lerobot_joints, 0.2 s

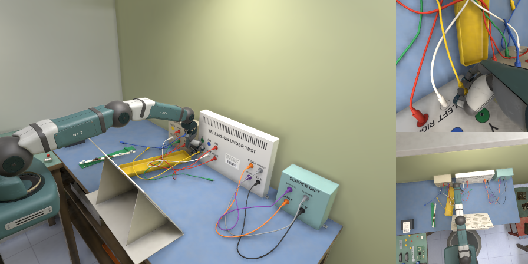R joints -2 76 34 48 -109, 826 -4 62, 50 -55 -67, -5 75 -66, 0, tips 19 37 105, 20 55 107, 7 45 62. Torso joints 623. Base. Camera 17 -795 720, 63 65 -43, 73 -68 5
{"j1.pos": -2.5, "j2.pos": 76.2, "j3.pos": 34.5, "j4.pos": 47.6, "j5.pos": -109.1, "grip.pos": 0, "thumb_x.pos": 19.1, "thumb_y.pos": 36.6, "thumb_z.pos": 104.6, "index_x.pos": 19.7, "index_y.pos": 55.1, "index_z.pos": 107.2, "middle_x.pos": 6.6, "middle_y.pos": 44.9, "middle_z.pos": 62.4, "t1.pos": 622.7, "forward.pos": 0.0, "left.pos": 0.0, "turn_left.pos": 0.0}

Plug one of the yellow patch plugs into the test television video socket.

{"j1.pos": -2.5, "j2.pos": 79.2, "j3.pos": 28.3, "j4.pos": 50.4, "j5.pos": -109.0, "grip.pos": 0, "thumb_x.pos": 18.8, "thumb_y.pos": 51.9, "thumb_z.pos": 96.4, "index_x.pos": 21.7, "index_y.pos": 39.2, "index_z.pos": 97.5, "middle_x.pos": 6.6, "middle_y.pos": 44.7, "middle_z.pos": 62.9, "t1.pos": 622.8, "forward.pos": 0.2, "left.pos": 0.0, "turn_left.pos": 0.0}
